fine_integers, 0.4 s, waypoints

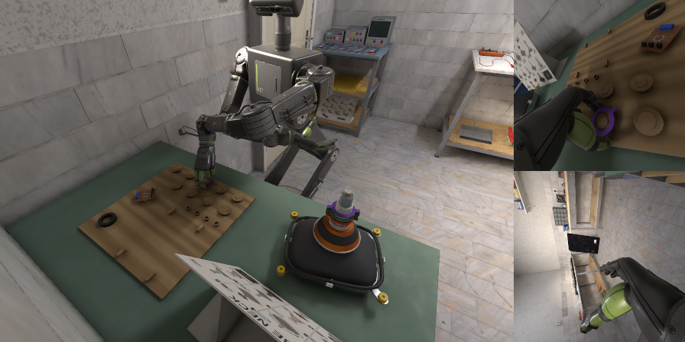R 15 256 173, -93 11 34, -12 80 -59, 96, tips 15 -12 123, 21 106 124, 4 106 125, -13 107 122, -28 104 102. L 478 54 30, 1 1 -100, -69 -72 -2, 56, tips 15 -11 124, 24 -82 126, 6 -82 126, -10 -40 66, -21 -39 59. Base. Camera 753 774 650, -47 -63 -62, -79 62 -3
1453,25638,17317,-4776,-11440,4931,9600,1496,-1205,12306,2110,10566,12424,396,10634,12532,-1254,10670,12162,-2815,10437,10222,47780,5408,3016,-28964,11698,-79,5627,1464,-1092,12449,2354,-8235,12553,602,-8202,12552,-963,-4014,6636,-2122,-3860,5936,0,0,0

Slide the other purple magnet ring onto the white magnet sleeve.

1443,25643,17309,-4767,-11442,4924,9600,1492,-1200,12307,2112,10562,12425,393,10631,12533,-1256,10666,12164,-2816,10434,10224,47777,5534,3203,-28965,11700,-79,3649,1464,-1326,12453,2360,-7850,12558,598,-7833,12561,-973,-4097,6588,-2112,-3928,5898,-2,-1,1
